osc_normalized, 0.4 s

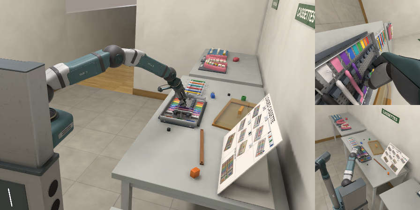R 651 -522 41, -11 -48 -87, 99 -9 -8, 4, tips 15 33 124, 15 61 125, 7 43 73. Base. Camera -771 -611 656, 90 16 -41, 20 -98 7

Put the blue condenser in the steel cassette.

[0.161, 0.214, 0.159, 0.002, -0.004, 0.080, 0.91, 0.000, 0.000, 0.000, 0.000, 0.000, 0.000, 0.000, 0.000, 0.000, 0.000, 0.000, 0.000]
